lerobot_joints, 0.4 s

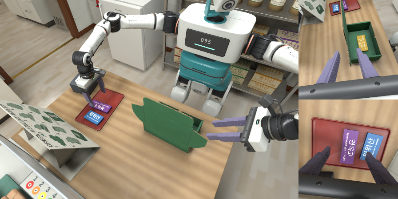R joints 102 53 -106 70 -80 87 -80, 542 -407 895, -1 1 -100, 99 11 0, 96. L joints 110 48 -99 70 -38 83 -67, 540 190 1076, 0 -70 -71, -100 0 0, 46. Torso joints 304. Base. Camera 904 176 1620, -52 -36 -77, -53 85 -4
{"right_j1.pos": 102.3, "right_j2.pos": 52.5, "right_j3.pos": -105.8, "right_j4.pos": 70.3, "right_j5.pos": -80.3, "right_j6.pos": 87.0, "right_j7.pos": -80.1, "right_grip.pos": 75, "left_j1.pos": 110.3, "left_j2.pos": 48.2, "left_j3.pos": -99.1, "left_j4.pos": 69.5, "left_j5.pos": -38.2, "left_j6.pos": 83.0, "left_j7.pos": -67.4, "left_grip.pos": 36, "t1.pos": 303.8, "forward.pos": 0.0, "left.pos": 0.0, "turn_left.pos": 0.0}

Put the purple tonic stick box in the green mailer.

{"right_j1.pos": 102.2, "right_j2.pos": 52.4, "right_j3.pos": -105.8, "right_j4.pos": 69.6, "right_j5.pos": -80.8, "right_j6.pos": 86.9, "right_j7.pos": -80.6, "right_grip.pos": 75, "left_j1.pos": 110.3, "left_j2.pos": 48.2, "left_j3.pos": -99.1, "left_j4.pos": 69.5, "left_j5.pos": -38.2, "left_j6.pos": 83.0, "left_j7.pos": -67.5, "left_grip.pos": 36, "t1.pos": 303.8, "forward.pos": 0.0, "left.pos": 0.0, "turn_left.pos": 0.0}
